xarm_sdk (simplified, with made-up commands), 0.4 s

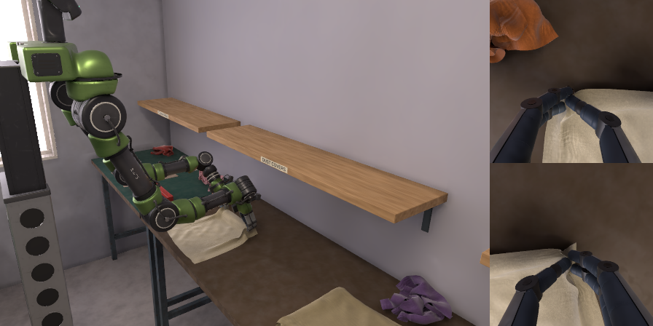R 649 -128 831, 30 -2 -95, -6 -100 0, 0, tips 0 -9 146, 12 4 147, -12 5 147. L 663 91 830, 31 -2 -95, -6 -100 0, 0, tips 0 0 144, 12 -7 147, -12 -14 143. Base. Camera -158 -1298 1607, 52 78 -33, 83 -56 0
right.set_servo_cartesian([649.5, -128.1, 831.0, 179.9, -17.7, -3.2])
right.set_gripper_position(0)
right.move_thumb(0.0, -9.1, 146.0)
right.move_index(11.5, 3.6, 147.5)
right.move_middle(-11.5, 4.8, 147.0)
left.set_servo_cartesian([662.8, 91.3, 830.4, 179.8, -18.0, -3.1])
left.set_gripper_position(0)
left.move_thumb(0.0, -0.3, 143.5)
left.move_index(11.5, -6.7, 147.5)
left.move_middle(-11.5, -13.9, 142.9)
base.move(0.0, 0.0, 0.0)

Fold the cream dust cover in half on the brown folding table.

right.set_servo_cartesian([638.5, -128.1, 839.2, 179.9, -21.5, -3.0])
right.move_thumb(0.0, 17.6, 130.8)
right.move_index(11.5, -18.2, 135.2)
right.move_middle(-11.5, -15.2, 135.9)
left.set_servo_cartesian([651.7, 93.0, 838.3, 179.8, -21.7, -3.6])
left.move_thumb(0.0, -20.0, 131.2)
left.move_index(11.5, 17.3, 135.5)
left.move_middle(-11.5, -9.0, 141.0)
base.move(0.2, 0.0, 0.0)
